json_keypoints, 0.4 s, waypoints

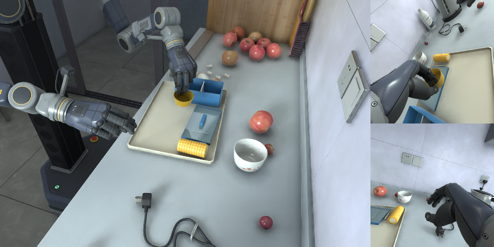R 480 -339 173, 64 30 -70, 77 -27 58, 20, tips 15 30 124, 23 64 125, 6 64 125, -10 40 66, -22 39 59. L 537 -61 122, 9 -9 -99, -66 75 -12, 1, tips 15 -37 125, 24 -53 125, 6 -53 125, -10 -41 59, -22 -40 54. Base. Camera 743 -773 624, -19 73 -66, 96 27 3
{"right": {"points": [402.9, -375.8, 257.3, 464.9, -334.0, 161.3, 495.4, -344.9, 184.5], "thumb": [14.9, 29.5, 124.5], "index": [23.4, 64.4, 125.2], "middle": [6.0, 64.3, 125.3], "ring": [-10.0, 40.1, 66.2], "little": [-21.7, 39.2, 59.5]}, "left": {"points": [526.7, -49.9, 241.1, 530.3, -52.7, 120.7, 544.1, -68.4, 123.3], "thumb": [15.2, -37.2, 124.7], "index": [24.2, -53.2, 125.2], "middle": [6.5, -53.2, 125.4], "ring": [-10.3, -40.8, 59.2], "little": [-21.5, -40.2, 53.7]}, "base": [0.0, 0.0, 0.000]}

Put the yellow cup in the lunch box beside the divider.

{"right": {"points": [402.9, -376.1, 257.1, 464.9, -334.3, 161.1, 495.4, -345.3, 184.3], "thumb": [15.0, 29.7, 124.2], "index": [23.4, 64.5, 125.1], "middle": [6.0, 64.2, 125.5], "ring": [-10.0, 40.1, 66.5], "little": [-21.3, 38.8, 59.5]}, "left": {"points": [606.4, 91.3, 242.6, 600.6, 99.4, 122.6, 613.2, 83.9, 122.6], "thumb": [16.2, -44.2, 122.7], "index": [23.6, -50.5, 124.2], "middle": [6.1, -49.5, 123.6], "ring": [-10.5, -41.0, 59.0], "little": [-21.0, -40.1, 53.5]}, "base": [-0.1, 0.0, 0.000]}
